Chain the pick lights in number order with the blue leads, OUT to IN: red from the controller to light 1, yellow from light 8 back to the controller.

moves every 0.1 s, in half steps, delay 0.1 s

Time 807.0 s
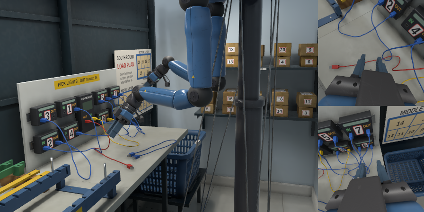C511 R473560715434571524534500594034e572543654 L445595590442576472457500590034e536543551

L579546537502470499500
L575544535502472499500
L568540532502474499500
L551532524502480499500
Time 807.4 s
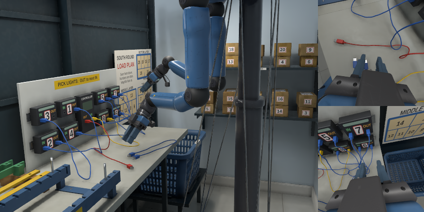C511 R473560715434571524534500594034e572543654 L461604597448576461439500579034e533543554

L534520516502488499500
L520512509501494497500
L512506507501496497500
hold
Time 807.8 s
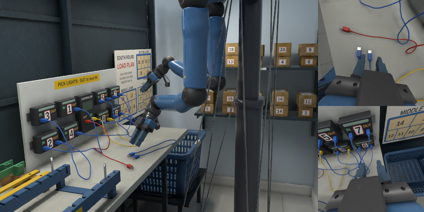C511 R473560715434571524534500594034e572543654 L466607600451576457434500575034e531543556

hold
L500500500
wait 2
L492524491
L485544484
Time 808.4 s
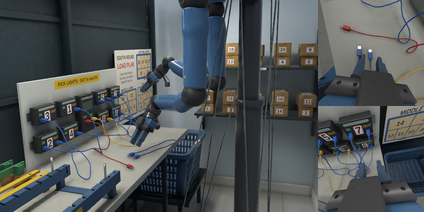C511 R473560715434571524534500594034e572543654 L466608600452577458434500575034e531543556

L484542486
L489530490
L494516494
hold
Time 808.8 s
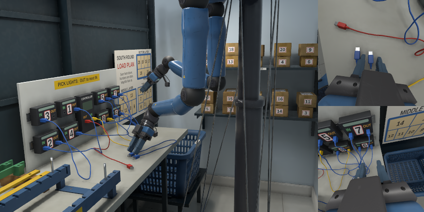C511 R473560715434571524534500594034e572543654 L463617597452576457434500575034e530543558

hold
L503498501500500500466
hold
L500500500
hold
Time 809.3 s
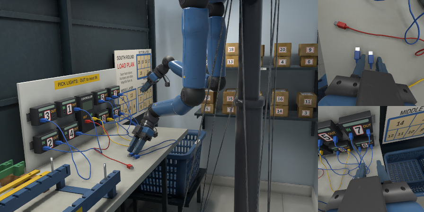C511 R473560715434571524534500594034e572543654 L464616597452576457434500575034e530543558

hold
hold
hold
hold
L503466505500502500500
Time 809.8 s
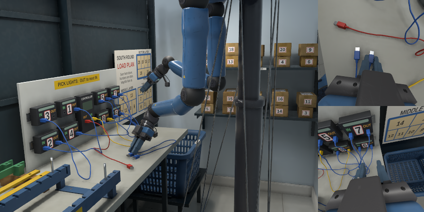C511 R473560715434571524534500594034e572543654 L463617597452577457434500575015e530543558

L504434509500506500500
L492416505500514500500
L473408499500522500500
L460408493498528501500
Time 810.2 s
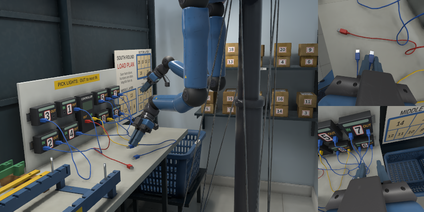C511 R473560715434571524534500594034e572543654 L463605599449577461438500579015e533543554

L450412489498530501500
L442420488498532501500
L433426489499534503500
L425440487499536503500
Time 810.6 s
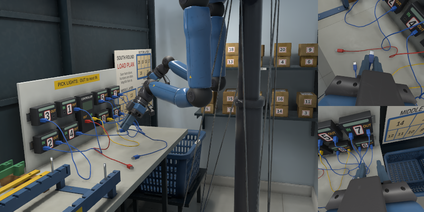C511 R473560715434571524534500594034e572543654 L451583596441577475461500592015e537543550

L418454484500536500500
L411472484500534500500
L405490483499534503500
L405510483499534503500
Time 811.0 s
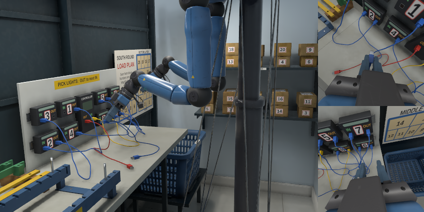C511 R474560715434571524534500594034e572543654 L434575594437577490483500599015e535543553

L406524484500534500500
L412540486500534500500
L419554486500534500500
L427564487500532500500
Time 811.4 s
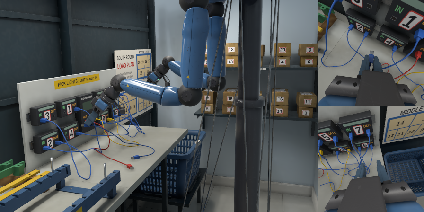C511 R473560715434571524534500594034e572543654 L414580590436576506509500600015e526543558

L439568494500530500500
L456558521500524500500
L474542545500516500500
L491522549500510500500
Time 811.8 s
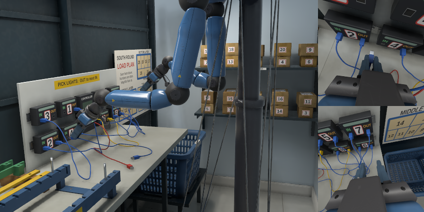C511 R473560715434571524534500594034e572543654 L400593590438576520531500595015e514542560

L502508537
L505502523
L503498512
L502498506
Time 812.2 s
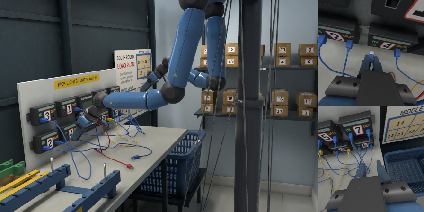C511 R473560715434571524534500594034e572543654 L399596598439576523535500594015e511541562

hold
hold
L500500500
hold
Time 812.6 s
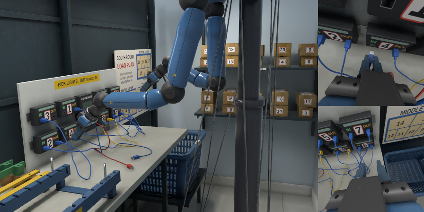C511 R473560715434571524534500594034e572543654 L399596599439576523535500594015e511541562

hold
L489498502499498498500
L479498504
L474498505499500498500
L476500506
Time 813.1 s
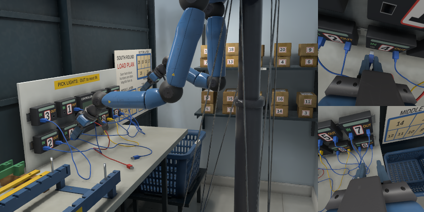C511 R474560715434571524534500594034e572543654 L396596599440577522534500594015e506539564

L479500509
L483500506501500502500
L475500509501500504500
L470500510502500506500
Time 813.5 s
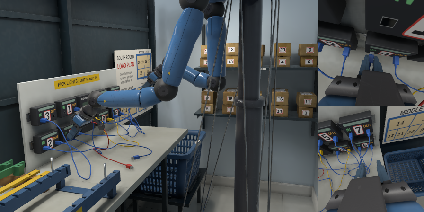C511 R474560715434571524534500594034e572543654 L393596601440577522534500594015e503538565

L470500510
L472500509
hold
hold
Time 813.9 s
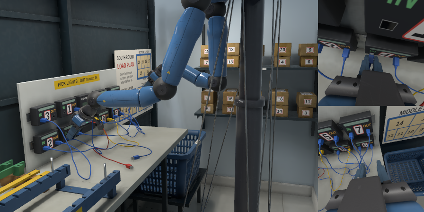C511 R475559714433571524534500594034e573543654 L392596601440577522534500594015e501538565

hold
L478502507502498506500
L480500506501494504500
L483500506502490503500
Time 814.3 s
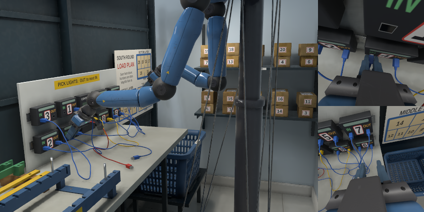C511 R474559715433571524534500594034e572543654 L391596601439577521533500594015e501538566

L483500506500498500500
L482500505498508497500
L482500505501512502500
L483502504504512509500
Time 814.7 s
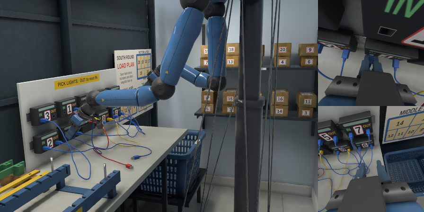C511 R474560715434571524534500594034e572543654 L391596601442579520533500594015e500537566

L483502504504508509500
hold
L486502504503494508500
L485502507503490512500
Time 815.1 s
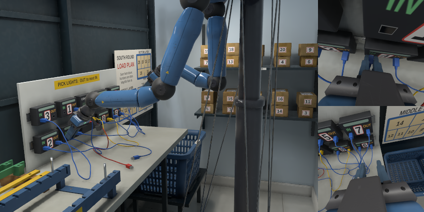C511 R474560715434571524534500594034e572543654 L391596601441577525539500592015e500537565

L485502507502488506500
L485502507501488497500
L484502505501496497500
L483502504501506502500
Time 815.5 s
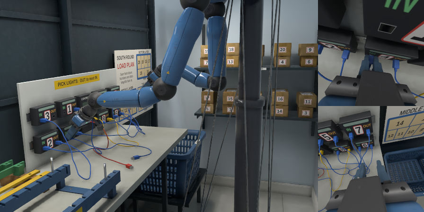C511 R474560715434571524534500594034e572543654 L391596601438576520531501595015e501538566

L483502504
hold
hold
L494500502500500500500
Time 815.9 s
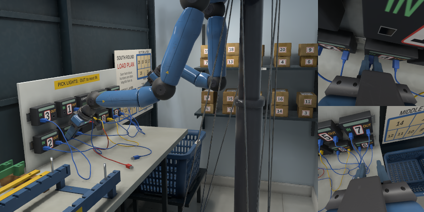C511 R474560715434571524534500594034e572543654 L390596601439576522534500594015e501537566

L502498499499500498500
L503498498499500498500
hold
hold
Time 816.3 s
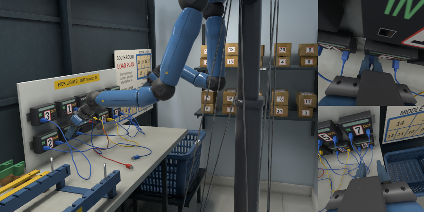C511 R473560715434571524534500594034e572543654 L390596601440577521534500594015e501538565

hold
hold
L503498498500500500511
hold
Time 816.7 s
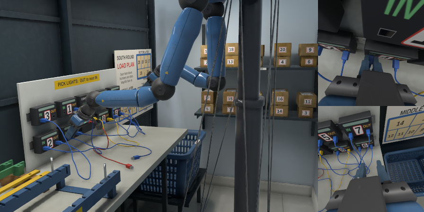C511 R473560715434571524534500594034e572543654 L390596601440577521534500594015e501538565

L503498498
hold
hold
hold
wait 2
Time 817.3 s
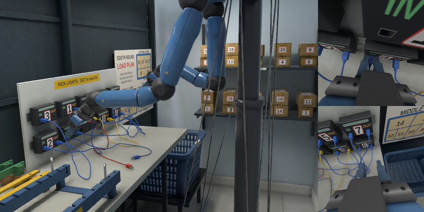C511 R473560715434571524534500594034e572543654 L390596601440577521534500594026e501538565

L511486498500500500508
L526460493
L532432491500494500500
L526412493500486500500
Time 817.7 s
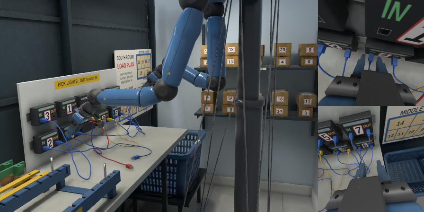C511 R473560715434571524534500594034e572543654 L393592600440577521534500594034e505539564

L519402497500482500500
L518402498500480500500
L524406501500478500500
L538412507500474500500
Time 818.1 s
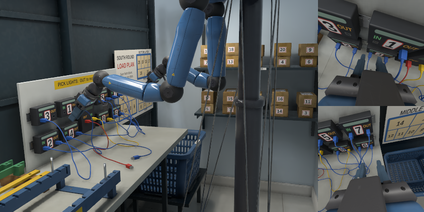C511 R474560715434571524534500594034e572543654 L399571599438577514522500598034e509540564

L557428511500474500500
L578450514500474500500
L591478515500474500500
L595506514500476500500
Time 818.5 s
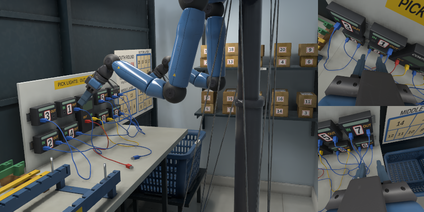C511 R473560715434571524534500594034e572543654 L413555602436577500501500600034e517542565

L593530507500476500500
L586548497500476500500
L579560489500478500500
L574568485500478500500
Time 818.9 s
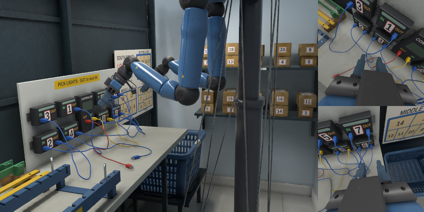C511 R474560715434571524534500594034e572543654 L431561602436577490485500599034e527543560

L569572481500478500500
L565574479500478500500
L564576477499480498500
L564576477501480497500
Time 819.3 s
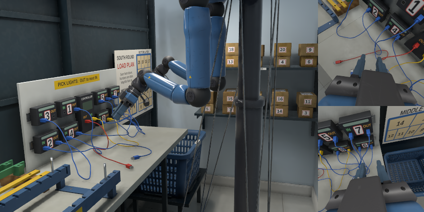C511 R473560715434571524534500594034e572543654 L447577598439576479468500595034e536543551

L564576477502478499500
L564576477500478500500
L562572479500480500500
L557568482500482500500
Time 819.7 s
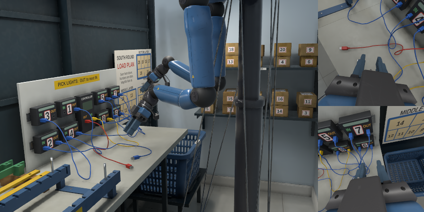C511 R473560715434571524534500594034e572543654 L461594593443576470453500588034e539542545

L545554485502486499500
L531536489502490499500
L520522494500494500500
L511512498500496500500
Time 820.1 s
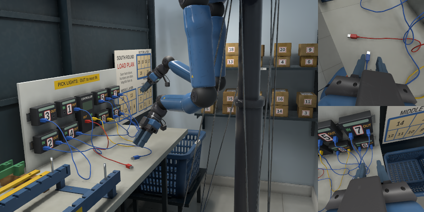C511 R473560715434571524534500594034e572543654 L472606590446576464443500582034e539542542

L506506498
hold
hold
hold
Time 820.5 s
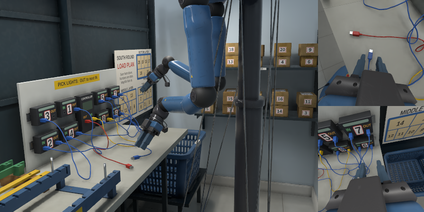C511 R473560715434571524534500594034e572543654 L473607589447576463442499582034e538542542

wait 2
L490522492
L481544486
L482542488
L487528492
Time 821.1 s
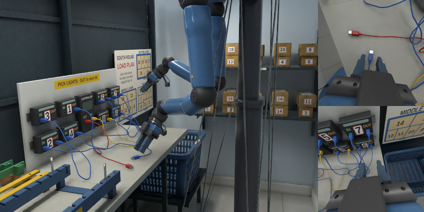C511 R473560715434571524534500594034e572543654 L470614587447576463442500582034e538542544

L495514496
hold
hold
L502500499500500500466
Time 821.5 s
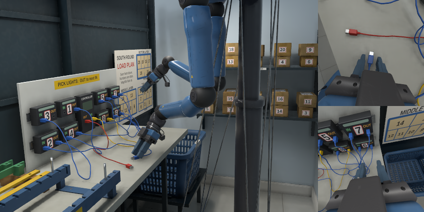C511 R473560715434571524534500594034e572543654 L469616587447576463442499582034e538542545

hold
hold
hold
hold
hold
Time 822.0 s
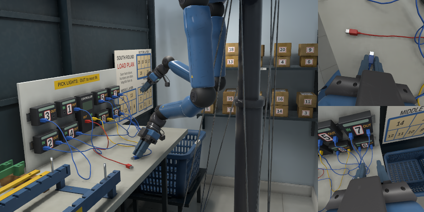C511 R473560715434571524534500594034e572543654 L469616587447576463442500582015e538542544

hold
hold
L503466505500502500500
L504432509500506500500
L486416504500514500500
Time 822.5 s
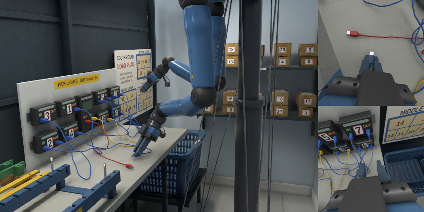C511 R473560715434571524534500594034e572543654 L470609588446576464444499583015e540542542

L462414496500524500500
L443418489500530500500
L430426488498532501500
L420434487498534501500
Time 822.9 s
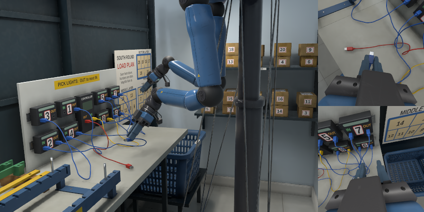C511 R473560715434571524534500594034e572543654 L461593586441577475460500592015e544541539

L416442488499534503500
L410450489501534502500
L407458489500534500500
L406462487498534501500
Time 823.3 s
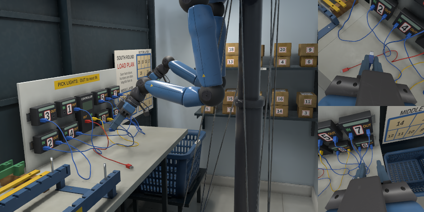C511 R474560715434571524534500594034e572543654 L439580583437577493488499599015e545542548

L406464487499532503500
L406466487499532503500
L406468487500534500500
L407466489500534500500
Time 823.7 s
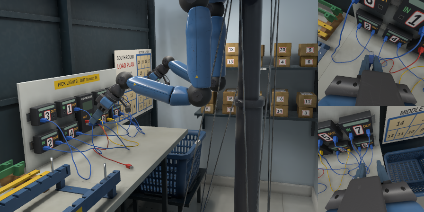C511 R473560715434571524534500594034e572543654 L418573581436576509513499599015e531543556

L408466491498532501500
L413472495498526501500
L423478500500518500500
L444486505500510500500
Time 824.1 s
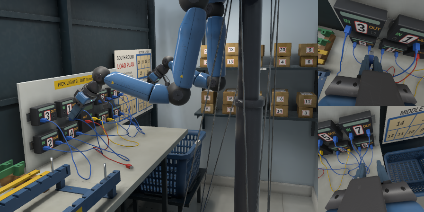C511 R473560715434571524534500594034e572543654 L400567579438576521531500595015e516542558

L465494508
L481498508
L491500504
L497498502
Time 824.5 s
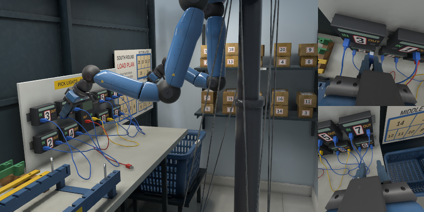C511 R473560715434571524534500594034e572543654 L393566581439576522534500594015e506540559

hold
L500500500
hold
hold
hold
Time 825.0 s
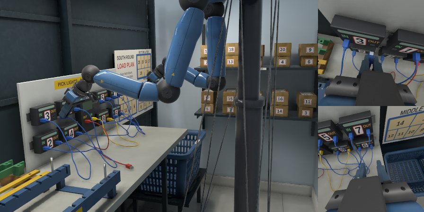C511 R473560715434571524534500594034e572543654 L392566581439576522534500594015e506540559

L494498502499502498500
L486498504
L482498505499500498500
L482496505499500498500
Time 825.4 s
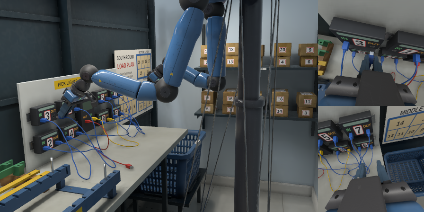C511 R473560715434571524534500594034e572543654 L390566582440577522535500594015e504539559

L484498505
L484498505
L484500505
L484500505501500502500
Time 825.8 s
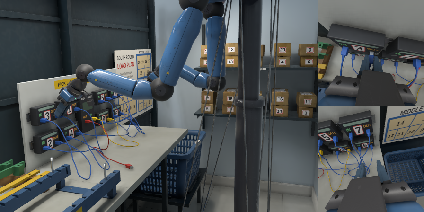C511 R473560715434571524534500594034e572543654 L386566583441577522535500594015e499537560

L478502507502500503500
L472502509501500504500
L477504508
hold
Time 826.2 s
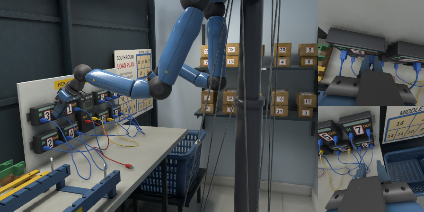C511 R474559714433571524534500594034e572543654 L384566584440577522535500594015e497536561

hold
L494500502500500500500
L503498498499500498500
L504498499
